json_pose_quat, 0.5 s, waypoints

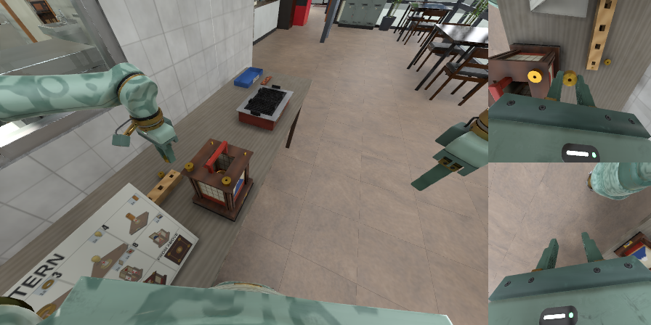R 352 -366 1131, 1 -1 -100, -50 86 -1, 46. L 441 268 1047, -1 1 -100, 49 87 0, 24. Base. Camera 127 7 1417, 64 5 -77, 8 -100 0
{"right": {"position": [0.352, -0.366, 1.131], "rotation": [0.002, -0.260, 0.966, -0.005], "gripper": 0.046}, "left": {"position": [0.441, 0.268, 1.047], "rotation": [0.007, -0.254, -0.967, -0.002], "gripper": 0.024}, "base": [0.000, 0.000, 0.000]}

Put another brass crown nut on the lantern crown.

{"left": {"position": [0.487, 0.089, 1.100], "rotation": [0.006, 0.006, -1.000, -0.003], "gripper": 0.018}}
